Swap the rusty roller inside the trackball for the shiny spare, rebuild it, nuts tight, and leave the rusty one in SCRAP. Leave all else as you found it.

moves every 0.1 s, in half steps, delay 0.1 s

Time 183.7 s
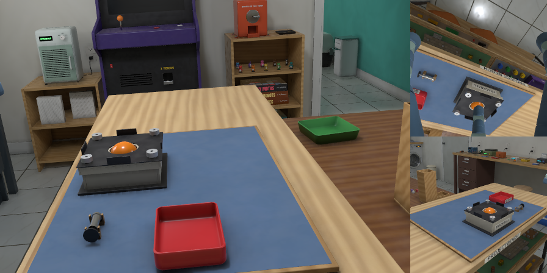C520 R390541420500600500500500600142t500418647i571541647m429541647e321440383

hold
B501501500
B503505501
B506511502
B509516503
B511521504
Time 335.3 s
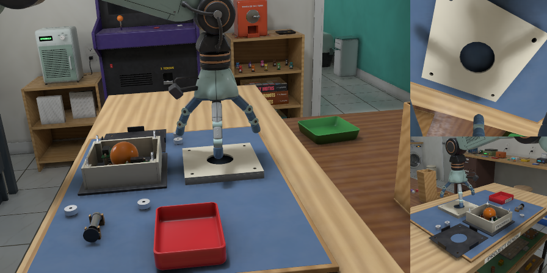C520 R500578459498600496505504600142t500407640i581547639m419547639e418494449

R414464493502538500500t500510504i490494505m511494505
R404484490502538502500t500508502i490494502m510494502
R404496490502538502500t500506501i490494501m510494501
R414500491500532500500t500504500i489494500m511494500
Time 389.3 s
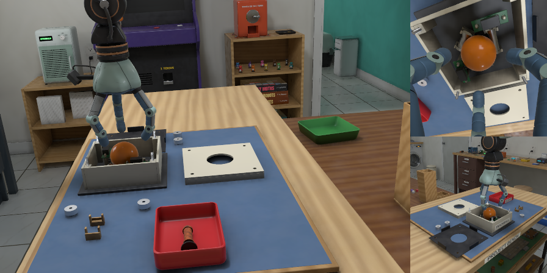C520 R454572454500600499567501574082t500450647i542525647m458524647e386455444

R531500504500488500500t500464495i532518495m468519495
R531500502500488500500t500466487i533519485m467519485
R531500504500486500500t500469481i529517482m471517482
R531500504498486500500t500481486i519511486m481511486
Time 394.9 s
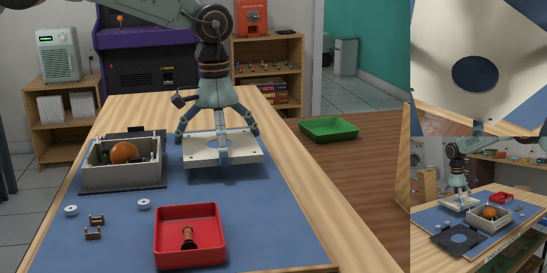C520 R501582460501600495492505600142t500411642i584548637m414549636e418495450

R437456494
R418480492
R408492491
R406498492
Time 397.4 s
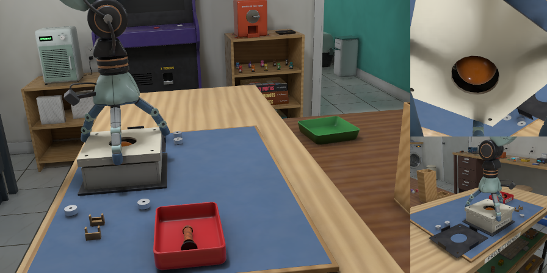C520 R452579455500600495492505600142t500411642i584548637m414549636e389458446

R500512500m508498504
R500512500
R500512500
R500510500
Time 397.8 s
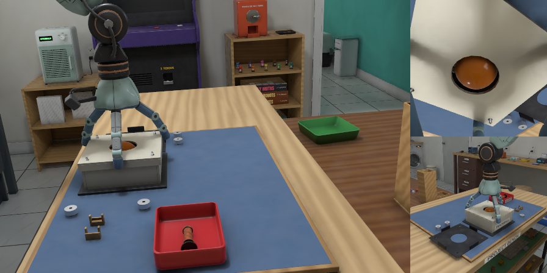C520 R452582455500600495492505600142t500411642i584548637m415549636e390459446

R500506500
hold
hold
Rt500502501i494498503m506498504
Rt500501500i498499501m502499501
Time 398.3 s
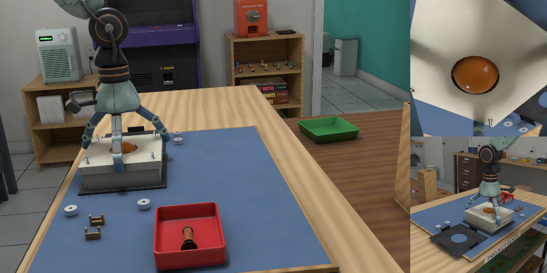C520 R452583455500600495492505600142t500411642i585549636m414550635e391459446

Rt500499499i501501499m499501499
Rt500497498i503502498m497502498
R500500500t500494496i505503497m495503497
Rt500485489i510506493m491505494
Ri505503496m495503496
Rt500491493m499500500
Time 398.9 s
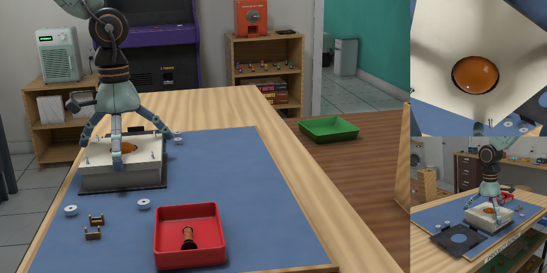C520 R452583455500600495492505600142t500400635i593553631m406554630e391459446

R500498500m502499501
R500490500
R500478500t500499499i501501499
R500472500
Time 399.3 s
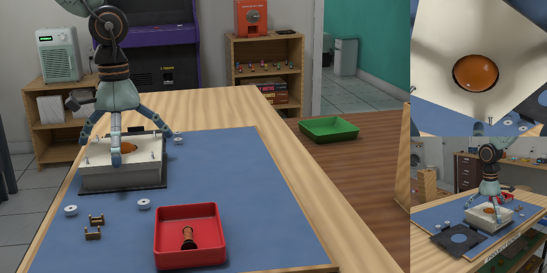C520 R452582455500600495492505600142t500395630i591552632m408553631e391459446

R500474500
R500484500
hold
hold
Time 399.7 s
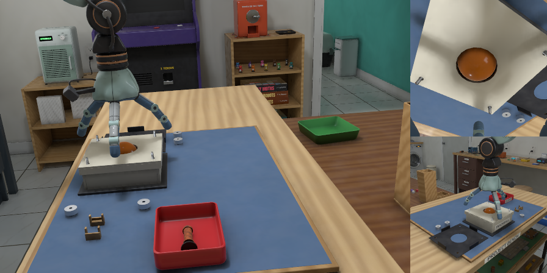C520 R452577455500600495492505600142t500394630i591553632m409553632e388457446

hold
R500482500t500512510i489494508m511494508
R500466502
R499468510498500500500t500512510i490494508m510494508
R498480518496500501500t500512508i489494508m511493508
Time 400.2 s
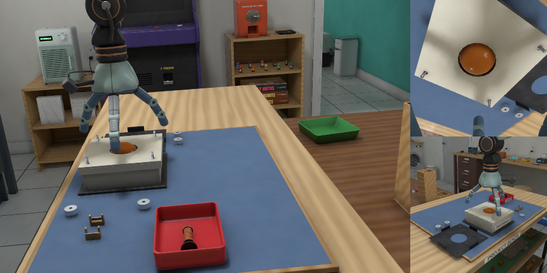C520 R452573456500600494492506600142t500404638i583548638m417548638e386455446

R499490526494500499500t500512507i489494507m510494507
R498494531494500499500t500512505i489493506m511494506
R496496533494500499500t500508502i490494503m510494503
R496498531494500499500t500506500i491495501m509495501
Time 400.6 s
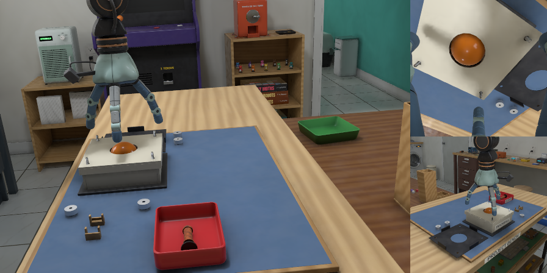C520 R452570461501599490492510599142t500419646i571541646m429541646e385455448

R498500531494500501500t500504500i489494500m511494500
R498500533494500501500t500504500i490494500m510494500
R497500541492500499500t500509500i490494500m510494500
R496500549490500499500t500510500i490494500m510494500
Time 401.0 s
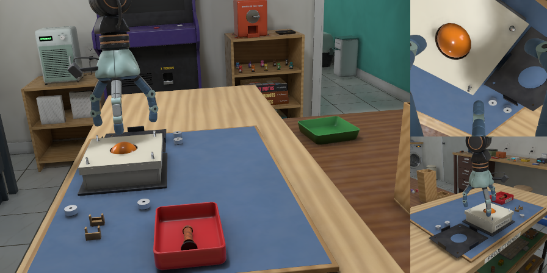C520 R451570468501599485492515599122t500426647i558533647m442533647e385456452

R495500555488500500500t500509500i490494500m510494500
R495502557488500500500t500508500i490494500m510494500
R495500557488500500500t500508500i489494500m510494500
R495502557488500500500t500509500i489494500m510494500
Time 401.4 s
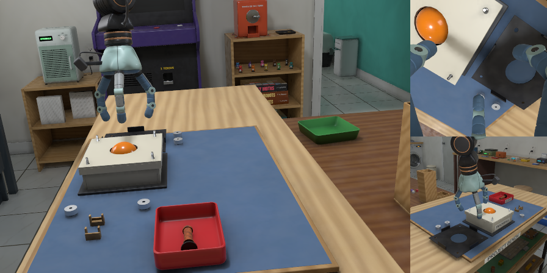C520 R450570480502597476492524597095t500438647i546526647m454526647e387459459

R495502557488500498500t500509500i490494500m510494500
R495502559488500498500t500510500i490494500m510494500
R495500559490500499500t500509500i490494500m511494500
R495500557490500499500t500511500i490494500m511494500
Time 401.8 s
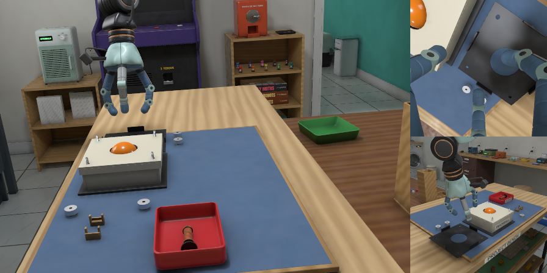C520 R449570493503594466493534594069t500450647i533519647m466519647e389464468

R495500557488500500500t500512500i490494500m511494500
R495502557488500500500t500512500i490494500m511494500
R495502559488500500500t500512500i495497500m505497500
R495502557488500500500t500513500i495497500m504497500
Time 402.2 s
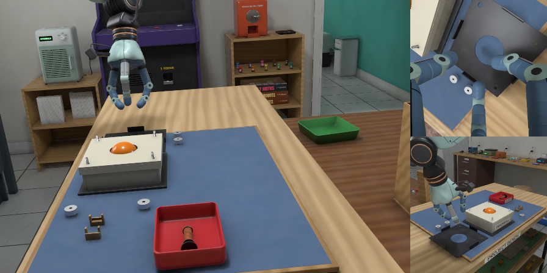C520 R448570505503591458493542590041t500464647i522512647m479512647e391470478

R495508555488500500500t500513500
R497516553488500498500t500502499i495497498m505497498
R496530547488500498500t500504497i491495496m509495496
R497540539488500500500t500502499i498499499m502499499
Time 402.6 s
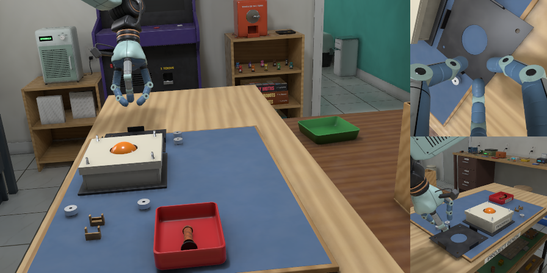C520 R448572517504586449494551586026t500475646i517510646m483509646e392481488

R499548526488500500500t500507499i497498499m503498499
R500550512490500499500t500507499i496498498m504498498
R499542504494498499500t500505499
R500528502t500498502i506503503m495503503
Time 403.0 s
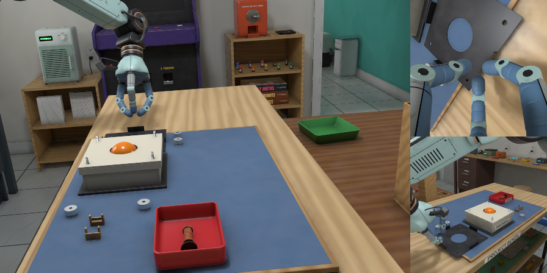C520 R447582521504582442494558581013t500483644i511507643m488506644e394493497

R500514500500500500500t500496502
R500506500m493504503
hold
Ri501501500
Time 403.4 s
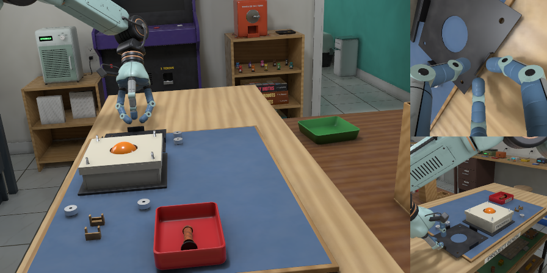C520 R447585522504581442494558581024t500479646i518510647m483510647e394496498

R500502500
R500510500500500498500
R500518498
R500520498
R500522498
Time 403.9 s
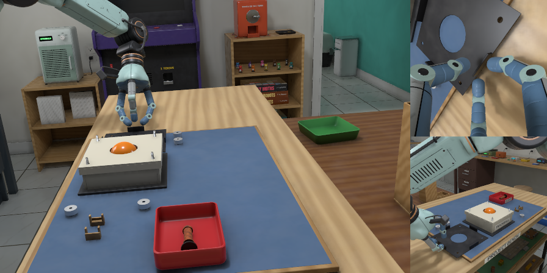C520 R447587521505581442494558581026t500479646i518510647m482510647e395497498

R500520498
R499518496
R499512496
hold
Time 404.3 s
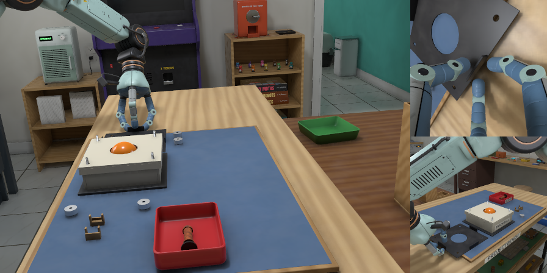C520 R447592521505581442494558581026t500479646i518511647m482510647e395499499

hold
Rt500504500i496498500m505498500
hold
Rt500504500i496497500m505497500
Rt500504500i495497500m505497500
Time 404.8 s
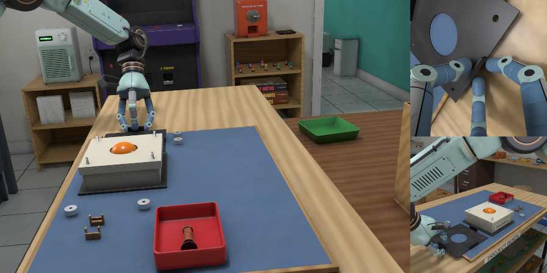C520 R447592521505581442494558581020t500482646i516509647m485509647e395499499

Rt500504500m505497500
Rt500505500i495497500m505497500
Rt500499500i495497500m505497500
Ri495497500m505496500
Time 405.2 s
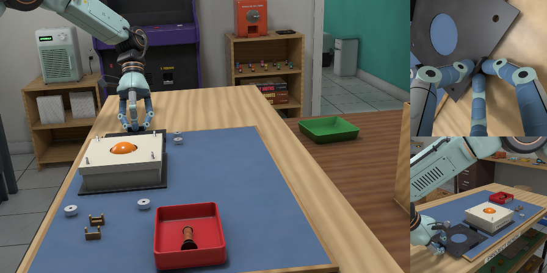C520 R447592521505581442494558581010t500485647i511506647m490506647e395499499

Ri495497499m506496499
Rt500503499i498498498m503498498
Rt500515493i485491489m516490488
Rt500525485i473484476m528483475
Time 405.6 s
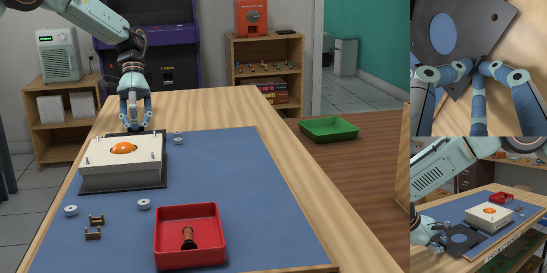C520 R447592521505581442494558581006t500483647i508504647m494504648e395499499

R500496500t500531479i466480466m534480465
R500484500
R500470500
R500450500i467481468m532480467
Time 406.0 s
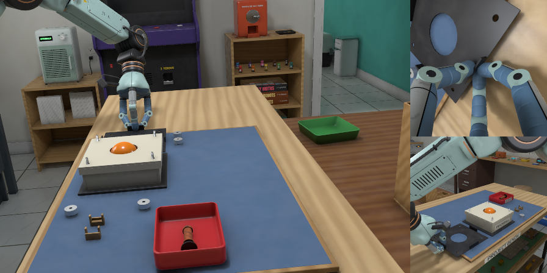C520 R447591521505582442494558581000t500487646i506503645m496504645e395498498

R500432502
R498432500
R500440498
R501450490
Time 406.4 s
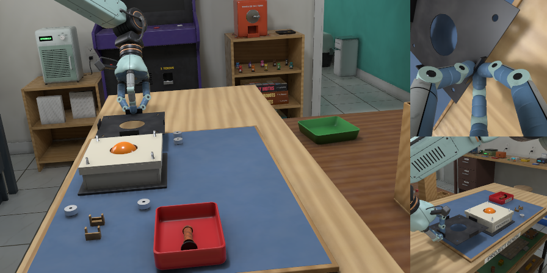C520 R447579521505582443494557582000t500487646i506503645m496504645e393491496

R501462478
R503476461
R504488451
R506496437
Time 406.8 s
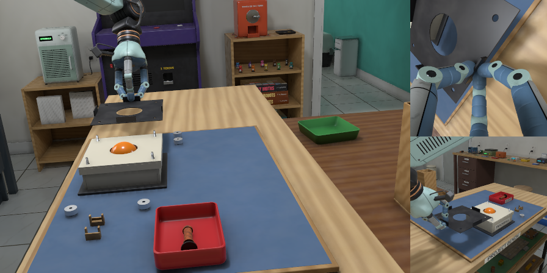C520 R448571516505582443494557582000t500487646i506503645m496503645e392484492

R507498425
R506498419
R506498421
R505498431
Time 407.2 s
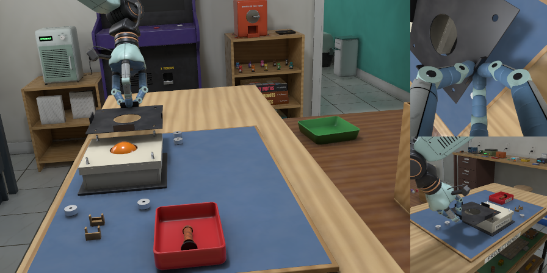C520 R449570500505582443494557582000t500487646i506503645m496504645e392476483

R505496441
R504496453
R503498463
R502500469
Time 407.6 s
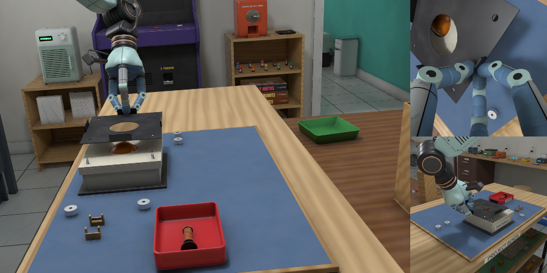C520 R450570487505582443494557582000t500487646i506503645m496504645e392470476

R502500471
R502500471
R502502471496500499500
R501506476
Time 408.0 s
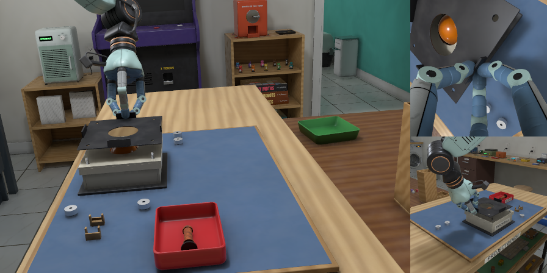C520 R451571480505582443494557582000t500487646i506503645m496504645e392468472

R500508482
R501504490
hold
hold
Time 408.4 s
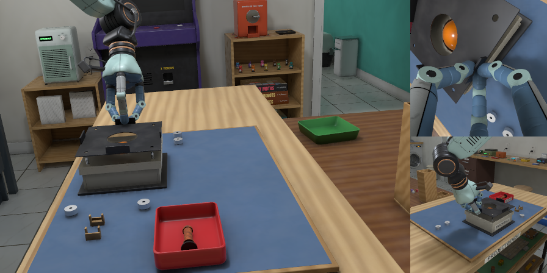C520 R451572476505581442494558581000t500487646i506503645m496504645e392468471

hold
R500502500
R500504500
R500506500496502499500
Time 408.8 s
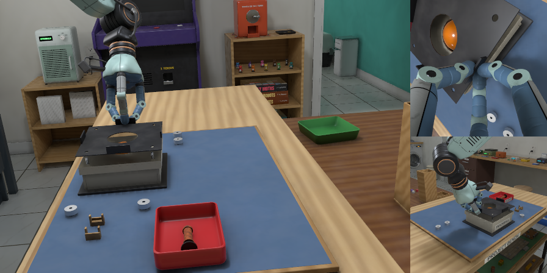C520 R451573476505581442494558581000t500487646i506503645m496504645e393468471

R500506500
R500504500496502499500
R500504500
R498504500
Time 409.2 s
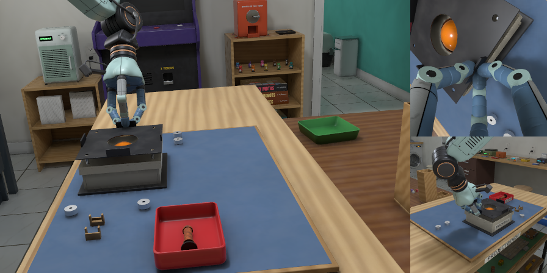C520 R451574475505580441496559580000t500487646i506503645m496504645e393469472

R498504500
R500504500
R500504500
R500504500
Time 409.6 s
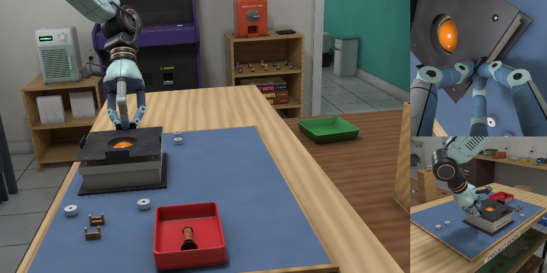C520 R451575475505580441496560580000t500487646i506503645m496504645e394470472

R500504500
R500504500
R500506502
R498508502
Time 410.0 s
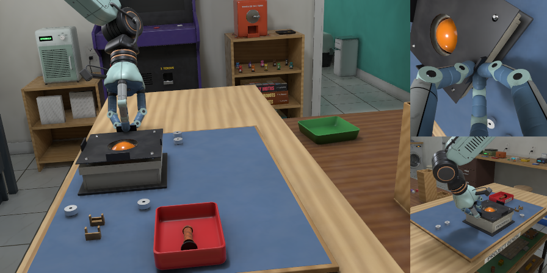C520 R451577475505580441496560580000t500487646i506503645m496503645e394471472

R500506500
R500504500
R500504500
hold
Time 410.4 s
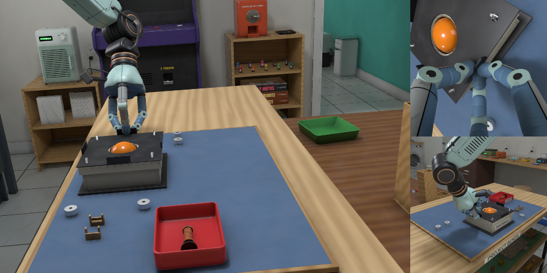C520 R451578476505580441496560580000t500487646i506503645m496503645e395472473

hold
hold
R500502498500500500500t500526483i470483472m529483472
Rt500513492i485492488m514491488
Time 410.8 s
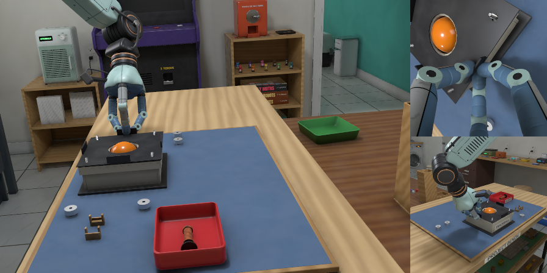C520 R451578476505580441496560580000t500487646i506503645m496503645e395472473

Rt500498499i505503499m494503499
Rt500492501i512507502m486507502
Rt500492501
Rt500493501i509505502m489505502
